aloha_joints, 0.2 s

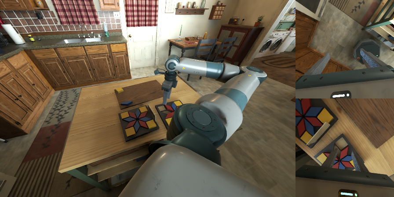R joints 94 115 -88 131 -88 95 14, 252 -578 89, 0 -1 -100, 5 -100 1, 58. L joints 1 113 17 126 119 -90 40, 377 438 259, 0 0 -100, 0 -100 0, 128. Torso joints 612. Base. Head -59 41. Camera 95 -72 546, 39 -64 -66, -85 -52 0
[0.019, 1.971, 0.289, 2.205, 2.072, -1.566, 0.689, 1.00, 1.637, 2.003, -1.544, 2.294, -1.540, 1.655, 0.238, 0.45, 0.612, 0.000, 0.000, 0.000, -1.021, 0.714]

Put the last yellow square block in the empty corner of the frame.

[0.020, 1.974, 0.291, 2.202, 2.077, -1.568, 0.687, 1.00, 1.645, 1.843, -1.505, 2.201, -1.511, 1.695, 0.355, 0.54, 0.610, 0.000, 0.000, 0.000, -1.021, 0.714]
